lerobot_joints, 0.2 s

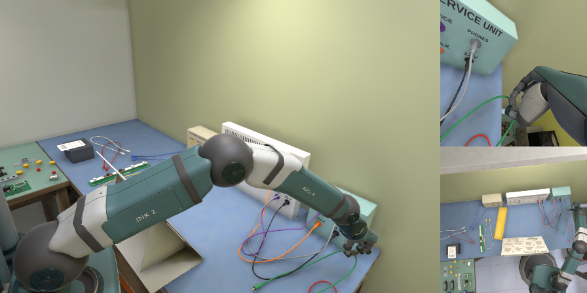R joints 7 57 67 18 3, 792 -66 99, 1 3 -100, 99 -16 1, 0, tips 18 38 107, 19 51 108, 6 45 63. Torso joints 623. Base. Camera 157 -439 720, 39 81 -43, 91 -41 5
{"j1.pos": 6.5, "j2.pos": 57.4, "j3.pos": 67.3, "j4.pos": 17.8, "j5.pos": 3.4, "grip.pos": 0, "thumb_x.pos": 17.6, "thumb_y.pos": 38.3, "thumb_z.pos": 107.1, "index_x.pos": 19.1, "index_y.pos": 51.3, "index_z.pos": 108.4, "middle_x.pos": 6.5, "middle_y.pos": 45.3, "middle_z.pos": 62.6, "t1.pos": 622.7, "forward.pos": 0.0, "left.pos": 0.0, "turn_left.pos": 0.0}

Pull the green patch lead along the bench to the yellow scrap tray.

{"j1.pos": 7.0, "j2.pos": 51.6, "j3.pos": 71.1, "j4.pos": 20.1, "j5.pos": 3.1, "grip.pos": 0, "thumb_x.pos": 18.6, "thumb_y.pos": 47.1, "thumb_z.pos": 102.2, "index_x.pos": 21.0, "index_y.pos": 42.6, "index_z.pos": 103.4, "middle_x.pos": 6.5, "middle_y.pos": 44.6, "middle_z.pos": 63.1, "t1.pos": 622.7, "forward.pos": 0.0, "left.pos": 0.0, "turn_left.pos": 0.0}
